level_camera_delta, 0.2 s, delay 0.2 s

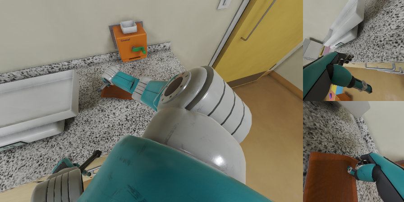R -234 456 396, -6 100 7, -69 -9 72, 24, tips 12 33 79, 14 67 83, 3 67 83, -8 67 80, -18 62 70. L -215 377 12, 0 100 0, 90 0 -44, 63, tips 10 8 81, 14 -69 82, 3 -70 83, -8 -70 80, -19 -69 68. Camera 477, 0 84 55, 100 0 0

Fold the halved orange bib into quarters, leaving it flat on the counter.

R487489513511500511500t500500500i500501499m500500500r500499500l500502499 L500500500500500500500
